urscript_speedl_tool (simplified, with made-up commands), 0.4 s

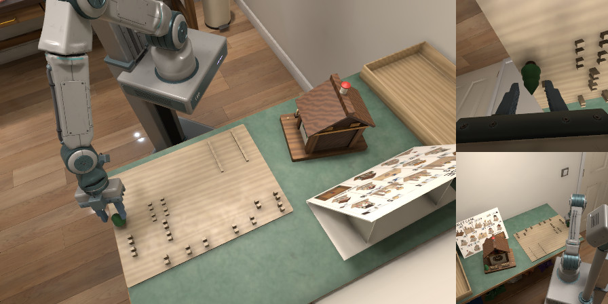R -374 767 234, 6 93 -37, 99 0 15, 42. Base. Camera 841, -5 87 49, 100 6 0

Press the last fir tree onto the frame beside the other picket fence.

speedl(in_tool([0.005, 0.001, 0.014, 0.00, 0.00, 0.00]), a=5)
rq_move(157)
set_base([0.000, 0.000, 0.000])
